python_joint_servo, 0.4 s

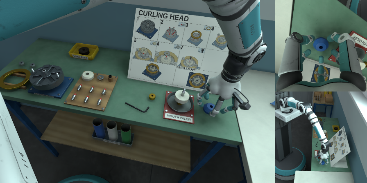R joints 10 70 63 0 47 -109, 718 -117 36, 0 0 -100, -16 99 0, 66, tips 0 -41 147, 39 -13 147, 24 33 147, -24 33 147, -39 -13 147. Torso joints 835. Base. Camera 231 -208 542, 45 49 -75, 76 -65 3
arm.servo_j([0.175, 1.220, 1.101, -0.006, 0.821, -1.906])
arm.gripper.move(0.066)
arm.move_thumb(0.000, -0.041, 0.147)
arm.move_index(0.039, -0.013, 0.147)
arm.move_middle(0.024, 0.033, 0.147)
arm.move_ring(-0.024, 0.033, 0.147)
arm.move_little(-0.039, -0.013, 0.147)
torso.move(0.835)
base.move(0.000, 0.000, 0.000)

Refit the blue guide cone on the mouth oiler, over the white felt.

arm.servo_j([0.175, 1.264, 1.073, -0.006, 0.805, -1.907])
arm.gripper.move(0.067)
arm.move_ring(-0.025, 0.034, 0.147)
